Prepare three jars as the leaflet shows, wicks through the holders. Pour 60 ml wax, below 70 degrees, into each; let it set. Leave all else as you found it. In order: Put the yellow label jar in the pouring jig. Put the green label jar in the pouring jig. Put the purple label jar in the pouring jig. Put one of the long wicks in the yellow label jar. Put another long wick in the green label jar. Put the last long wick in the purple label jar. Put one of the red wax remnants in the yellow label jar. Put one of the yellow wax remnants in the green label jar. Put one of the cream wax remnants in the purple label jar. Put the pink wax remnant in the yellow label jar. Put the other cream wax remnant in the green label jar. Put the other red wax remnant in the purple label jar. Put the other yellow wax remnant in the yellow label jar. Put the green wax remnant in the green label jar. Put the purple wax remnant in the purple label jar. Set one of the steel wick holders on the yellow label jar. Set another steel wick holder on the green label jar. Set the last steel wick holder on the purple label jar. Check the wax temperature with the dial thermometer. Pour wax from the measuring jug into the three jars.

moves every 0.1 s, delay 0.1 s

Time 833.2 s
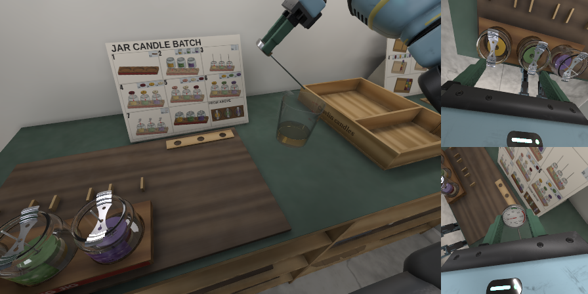C543 R528532374439579506509499600047e589526310 L409556275500600500596500527108e364529218 E484542

R506503499500500505500
R511506499500500510500
R516508500501500513500
R516508499501500513500
R517508499501500514500
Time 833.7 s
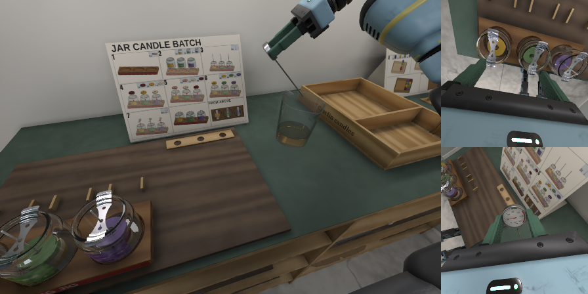C543 R533534374429570507509500600047e596531308 L409556275500600500596500527108e364529218 E484542

R517508499501500514500
R518509499501500513500
R517511498501500513500
R517514498501500513500
R517518499501500512500e520519486
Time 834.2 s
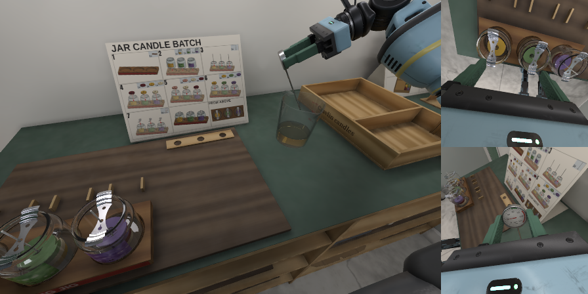C543 R542539373414550508509500600047e609543303 L409556275500600500596500527108e364529218 E484542

R516521499500500511500
R515524499500500510500
R514525499501499510500
R514524499501499509500
R513522499500500508500
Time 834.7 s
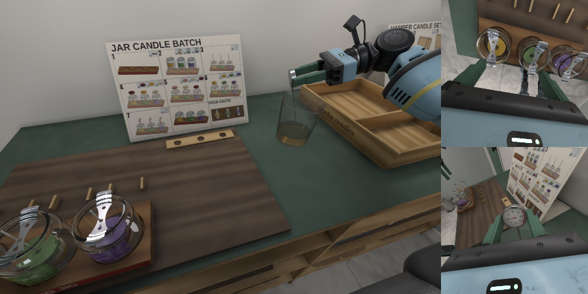C543 R550551372406532508508500600047e617554296 L409555275500600500596500527108e364529218 E484542

R511519499500501507500
R507512499
hold
hold
hold
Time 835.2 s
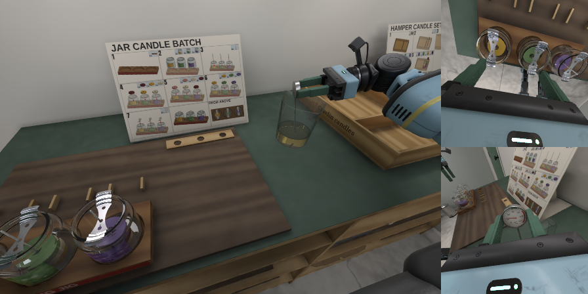C543 R554557372403524509509500600047e620559293 L409555275500600500596500527108e364529218 E484542

hold
hold
hold
hold
hold
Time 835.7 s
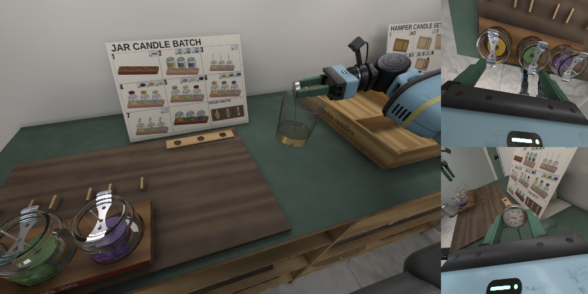C543 R554557372403525509509500600047e620559293 L409555275500600500596500527108e364529218 E484542

hold
hold
hold
hold
hold
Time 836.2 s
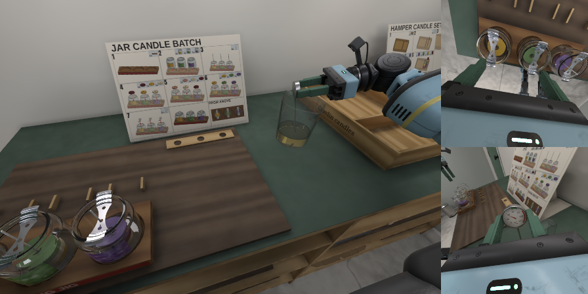C543 R554557372403525509509500600047e620559293 L409555275500600500596500527108e364529218 E484542

hold
hold
hold
hold
hold
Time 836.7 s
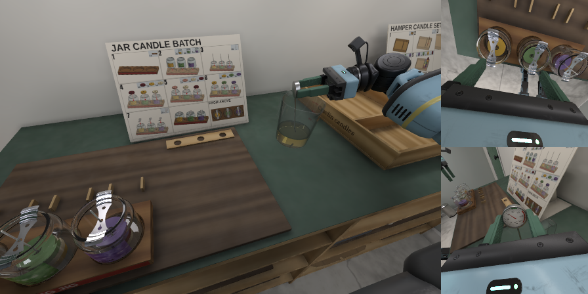C543 R554557372403525509509500600047e620559293 L409555275500600500596500527108e364529218 E484542

hold
hold
hold
hold
hold
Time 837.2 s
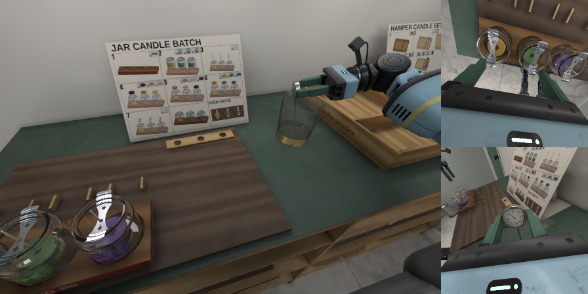C543 R554557372403525509509500600047e620559293 L409555275500600500596500527108e364529218 E484542

hold
hold
hold
hold
hold
